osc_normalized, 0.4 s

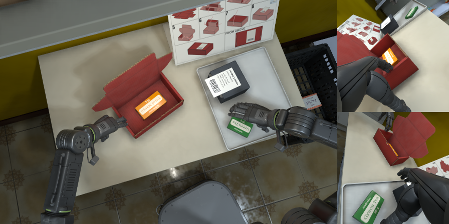R 391 -286 124, 0 1 -100, 82 58 0, 81, tips 12 -28 92, 18 106 93, 3 107 94, -10 105 92, -24 97 79. L 584 140 85, 0 -1 -100, -20 98 -1, 81, tips 13 10 103, 20 -89 104, 5 -90 105, -9 -34 55, -18 -33 50. Base. Camera 376 30 1052, 18 -10 -98, -46 -89 0

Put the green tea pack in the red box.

[-0.001, 0.000, -0.148, 0.000, 0.000, 0.000, -1.00, 0.000, 0.042, 0.020, 0.000, -0.032, 0.018, 0.000, -0.033, 0.019, 0.000, -0.020, 0.021, 0.006, -0.022, 0.016, 0.000, 0.000, 0.000, 0.000, 0.000, 0.000, -1.00, 0.000, 0.000, 0.000, 0.000, 0.000, 0.000, 0.006, 0.004, -0.004, 0.000, 0.000, 0.000, 0.000, 0.000, 0.000, 0.000, 0.000, 0.000]
